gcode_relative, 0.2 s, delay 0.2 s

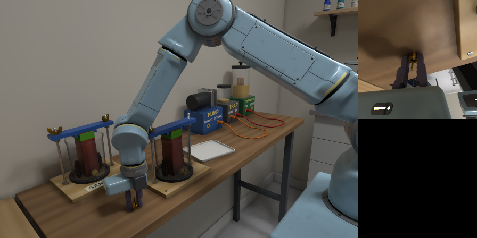R 515 270 16, 1 0 -100, -27 -96 -1, 17. Base. Camera 34 588 406, 67 -69 -28, -72 -69 -4

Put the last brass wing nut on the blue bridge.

G91 G1 X0.5 Y-4.0 Z38.7 A0.0 B-0.1 C-0.8 S11.0
